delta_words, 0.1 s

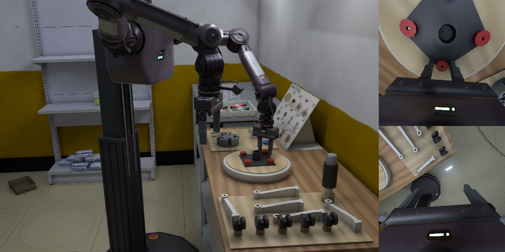R 53 356 1042, 0 100 0, -39 0 -92, 110. L 331 629 1564, 0 100 0, -77 -1 63, 40. Base. Camera 693, -1 30 95, 100 3 0

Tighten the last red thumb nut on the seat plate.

R left 1 tipaway 0 L right 0 tipaway 0 B500500500
